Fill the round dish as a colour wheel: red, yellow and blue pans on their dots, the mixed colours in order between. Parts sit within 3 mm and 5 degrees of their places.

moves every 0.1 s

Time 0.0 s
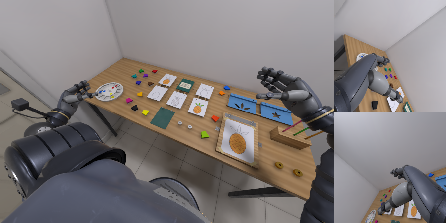C551 R576553322412504547546485587096t515488623i521606624m504606625r487607622l472604602e602615223 L418578344570501571571494430096t515512623i521394624m504394625r487393622l472396602e430621232

hold
R500498500 L500498500
R500493500e500494500 L500493500e500494500
R500487500e500487499 L500487500e501486500
R500481500e499481499 L500481500e501480500
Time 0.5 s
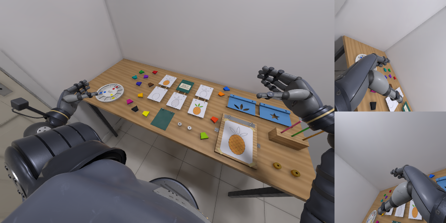C551 R576552322412504547546485587096t515488623i521606624m504606625r487607622l472604602e602616224 L417578344570501571571494430096t515512623i521394624m504394625r487393622l472396602e430623232

R500477500e501478501 L500477500e499478500
R500474500e502476502 L500473500e496477501
R500475500e502477502 L500474500e497478501
R500477500e501478501 L500477500e499479500
R500478500e500479500 L500479500e501479500
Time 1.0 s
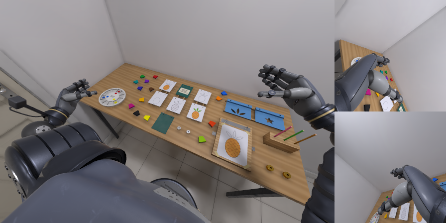C551 R576551322412504547546485587096t515488623i521606624m504606625r487607622l472604602e603615224 L418577344570501571571494430096t515512623i521394624m504394625r487393622l472396602e429622232

R500479500e500479499 L500480500e501479499
R500479500e500479500 L500480500e501479499
R500480499e500480500 L500479500e500479500
R500480499e499480500 L500479500e500480500
R499480500e499480499 L500481499e501480500
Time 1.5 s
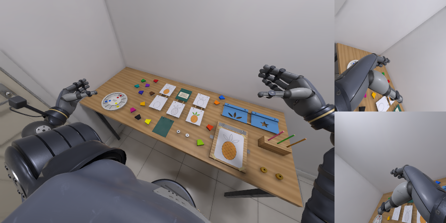C551 R576551322412504547546485588096t515488623i521606624m504606625r487607622l472604602e603615224 L418577344570501571571494430096t515512623i521394624m504394625r487393622l472396602e429622232

R500480500e500480500 L500481499e501480499
R500481500e500480500 L500481500e501480500
R500480500e500480500 L500479500e500480501
R500481500e499480499 L500481500e501480500
R500485500e497482497 L500485500e504480499
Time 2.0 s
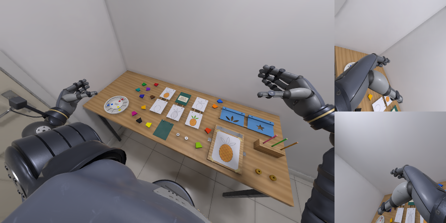C551 R576552322412504547546485588096t515488623i521606624m504606625r487607622l472604602e603615224 L418577344570501571571494430096t515512623i521394624m504394625r487393622l472396602e429622232

R500492500e497489497 L500492500e504487499
hold
hold
hold
hold
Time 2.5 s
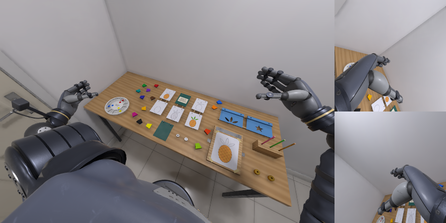C551 R576553322412504547546485588096t515488623i521606624m504606625r487607622l472604602e602615223 L418579344570501571571494430096t515512623i521394624m504394625r487393622l472396602e431622232

hold
B500500503
B500500514
B500500529
R499500501 L498500500 B500500545
R498500501 B500500556
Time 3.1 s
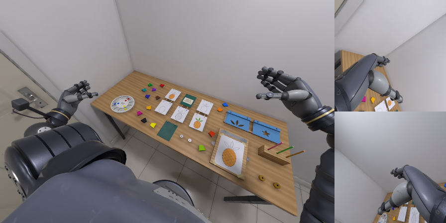C551 R576553322412504547546485587096t515488623i521606624m504606625r487607622l472604602e602615223 L417578344570501571571494430096t515512623i521394624m504394625r487393622l472396602e430622232

R498499501 L498500499 B500500565
L499500499 B500500571
B500500574
B500500572
R499500500 B500500567
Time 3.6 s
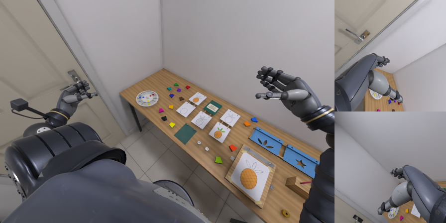C551 R576553322412504547546485588096t515488623i521606624m504606625r487607622l472604602e602615224 L417579344570501571571494430096t515512623i521394624m504394625r487393622l472396602e430621232

B500500560
B500500549
R501500499 B500500536
R502500499 L501499500 B500500521
L502499500 B502500507
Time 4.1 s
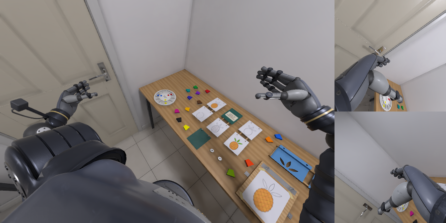C551 R576553322412504547546485588096t515488623i521606624m504606625r487607622l472604602e602615224 L417579344570501571571494430096t515512623i521394624m504394625r487393622l472396602e431621232

R502500499 L502499501 B510500500
L502500501 B522500499
B535500500
B547500500
B555500501
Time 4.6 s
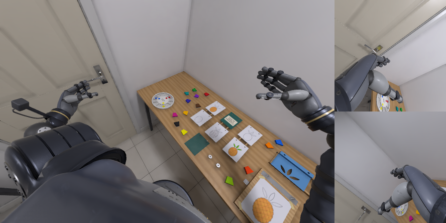C551 R576553322412504547546484587096t515488623i521606624m504606625r487607622l472604602e603615224 L418578344570501571571494430096t515512623i521394624m504394625r487393622l472396602e431622233

B561500501
B563500502
B563500502
B560500502
B554500501
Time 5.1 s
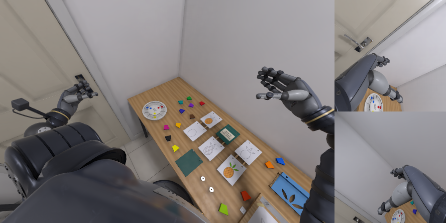C551 R576553322412504547546485588096t515488623i521606624m504606625r487607622l472604602e602615223 L418578344570501571571494430096t515512623i521394624m504394625r487393622l472396602e430621232

B544500501
B533500501
B521500500
B508500499
B501500491
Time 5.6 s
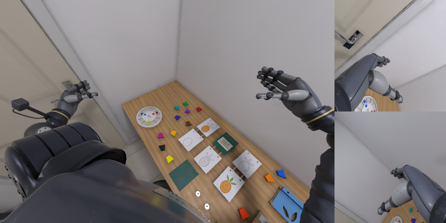C551 R576553322412504547546485588096t515488623i521606624m504606625r487607622l472604602e602615222 L417579344570501571571494430096t515512623i521394624m504394625r487393622l472396602e430621231

B499500477
R500499498 L500499499 B500500460
R503501500 L503500502 B500500447
B500500438
B500500431
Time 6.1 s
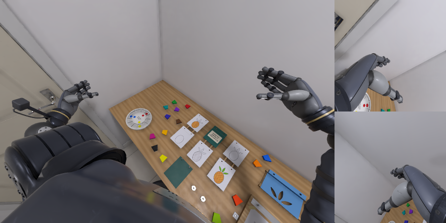C551 R576553322412504547546485588096t515488623i521606624m504606625r487607622l472604602e602615223 L418579344570501571571494430096t515512623i521394624m504394625r487393622l472396602e430622232

R500499498 L500499499 B500500428
B500500427
B500500431
B500500438
B500500449
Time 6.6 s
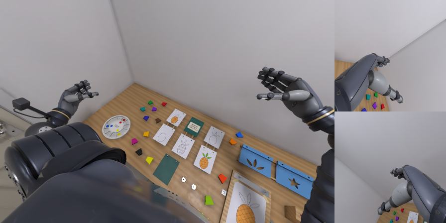C551 R576553322412504547546485587096t515488623i521606624m504606625r487607622l472604602e602615223 L418578344570501571571494430096t515512623i521394624m504394625r487393622l472396602e430622232

B500500462
R498499500 L498500499 B500500476
hold
R498500502 L498501499
hold
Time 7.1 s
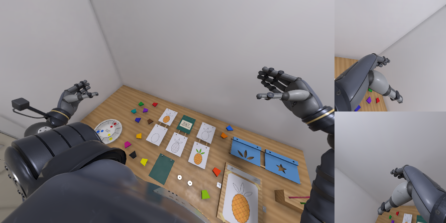C551 R576553322412504547546485588096t515488623i521606624m504606625r487607622l472604602e602615223 L418578344570501571571494430096t515512623i521394624m504394625r487393622l472396602e430622232

hold
hold
hold
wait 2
Lm500502500
Li498500500m500519499r500511501l500502501
